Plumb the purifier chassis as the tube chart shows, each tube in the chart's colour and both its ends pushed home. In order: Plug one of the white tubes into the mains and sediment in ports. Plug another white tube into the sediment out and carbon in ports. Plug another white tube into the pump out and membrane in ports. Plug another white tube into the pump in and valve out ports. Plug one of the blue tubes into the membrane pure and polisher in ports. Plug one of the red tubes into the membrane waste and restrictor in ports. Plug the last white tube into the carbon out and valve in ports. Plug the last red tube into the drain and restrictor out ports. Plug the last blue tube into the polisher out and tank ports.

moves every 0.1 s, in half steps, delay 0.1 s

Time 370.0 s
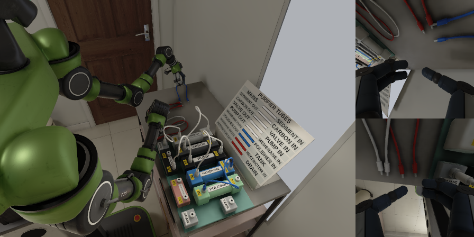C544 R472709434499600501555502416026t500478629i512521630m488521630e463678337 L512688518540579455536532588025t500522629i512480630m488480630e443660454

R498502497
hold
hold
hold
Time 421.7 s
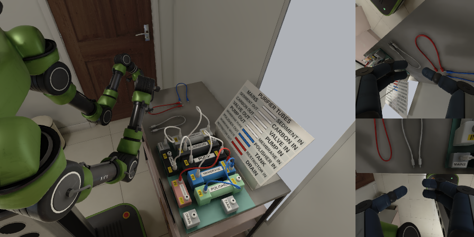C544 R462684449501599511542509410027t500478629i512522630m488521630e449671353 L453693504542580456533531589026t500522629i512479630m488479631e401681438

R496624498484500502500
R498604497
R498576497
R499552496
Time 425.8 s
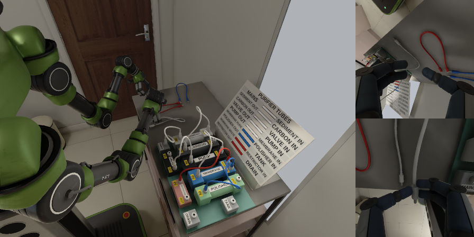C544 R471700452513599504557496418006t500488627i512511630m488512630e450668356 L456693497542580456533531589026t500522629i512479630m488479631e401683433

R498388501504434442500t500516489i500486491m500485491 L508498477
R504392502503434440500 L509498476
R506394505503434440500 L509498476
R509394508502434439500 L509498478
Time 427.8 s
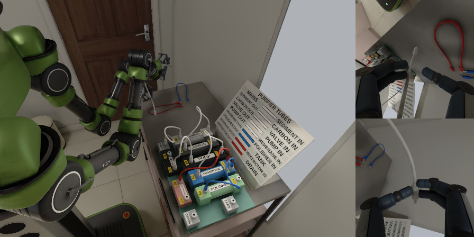C544 R491624473537523590492404527005t500489626i512511630m488512631e454654368 L462693485542580456534531589026t500522629i512479630m488479631e401686425

R536444525488440430500 L502498489
R532454523486442431500 L502496489
R528466521488446434500 L503496490
R522498516491458447500 L503498490
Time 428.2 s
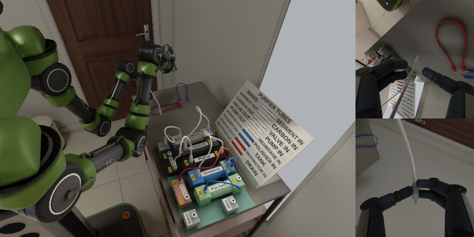C544 R496615478514520597449417524005t500489626i512511630m488512631e460650370 L462693484542580456533531589026t500522629i512479630m488479631e401686424

R514528509494472462500 L501498492
R507550502496484478500 L501498492
R502556499
R498552497500498497500 L500498493
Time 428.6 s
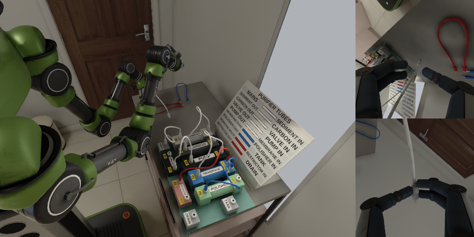C544 R498619480502522598430431517005t500489626i512511630m488512631e461653367 L463693483542580456533531589026t500522629i512479630m488479631e401686424

R498544497 L501498494
R498528497
hold
hold
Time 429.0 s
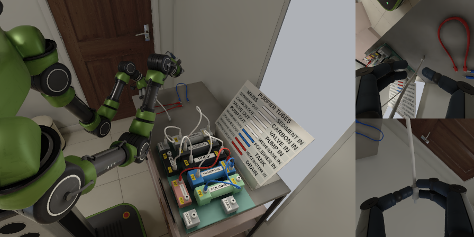C544 R498626480502522598430431517005t500489626i512511630m488512631e460655365 L463693482542580456533531589026t500522629i512479630m488479631e401686424

hold
hold
R499498496 L504514495500500497500
L511530494498498494500
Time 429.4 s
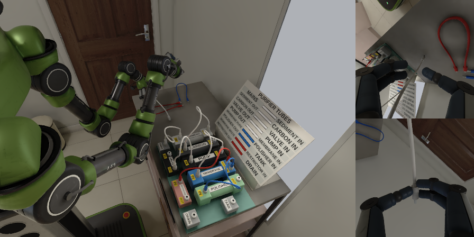C544 R498626480502522598430431517005t500489626i512511630m488512631e460656365 L463693482542580456534531589026t500522629i512479630m488479631e401686424

L520554493496498485500
L528570491495498476500
L536578485493498470500
L547578480492496466500
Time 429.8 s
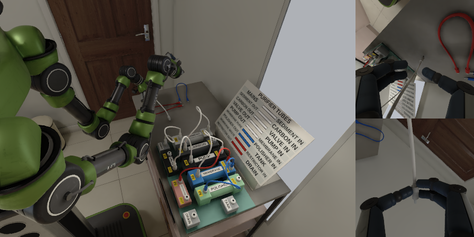C544 R498626480502522598430431517005t500489626i512511630m488512631e460656365 L467701482548575455536530588026t500522629i512479630m488479631e399688419

L556568471493496463500
L567558466493496463500
L571548462495498469500
L574542465495498476500
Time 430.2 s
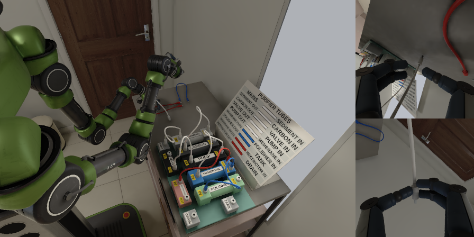C544 R498626480502522598430431517005t500489626i512511630m488512631e460656365 L476711478562563453540527588026t500522629i512479630m488479631e396690412

L569534472496498485500
L559528482498498491500
L546520488
R498498497 L534514492
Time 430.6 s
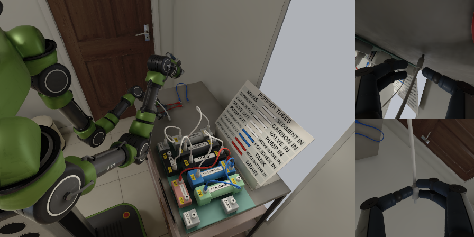C544 R498626480502522598430431517005t500489626i512511630m488512631e460656365 L487717474567556452541526587026t500522629i512479630m488479631e397690412

L522508493
hold
L505500496
hold
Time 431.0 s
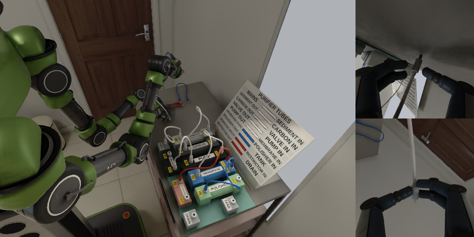C544 R498626480502522598430431517005t500489626i512511630m488512631e460656365 L491719473568556452541525588026t500522629i512479630m488479631e398689412

hold
hold
L505500496
L509500496
hold
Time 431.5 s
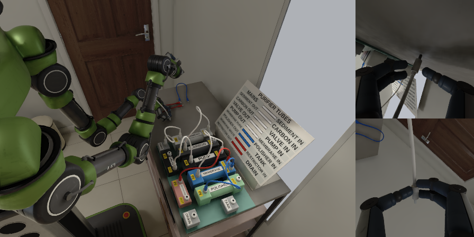C544 R498626480502522598430431517005t500489626i512511630m488512631e460656365 L491719473568556452541525588026t500522629i512479630m488479631e398689412

hold
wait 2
Lt500496500i500504500m500504500
Lt500495500i500505500m500505500
Lt500495500i500505500m500505500
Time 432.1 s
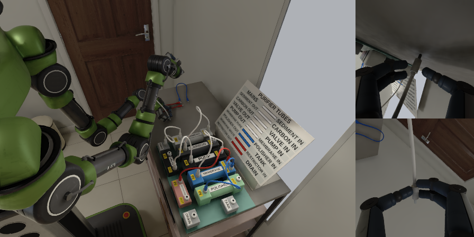C544 R498626480502522598430431517005t500489626i512511630m488512631e460656365 L492719473568556452541525588022t500520629i512481630m488481631e399689412

Lt500495500i500505500m500505500
Lt500495500i500505500m500505500
Lt500495500i500505500m500505500
Lt500495500i500505500m500505500
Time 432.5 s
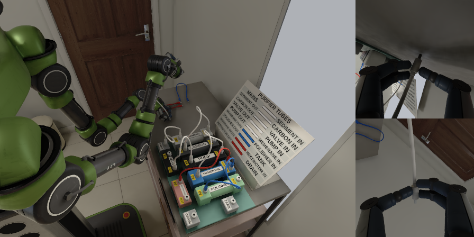C544 R498626480502522598430431517005t500489626i512511630m488512631e460656365 L492719473568556452541525588010t500514629i512487631m488487631e399689412

Lt500501500i500500499m500505500
Lt500501500m500505500
Li500500499m500505500
Lt500495498i500503499m500501499
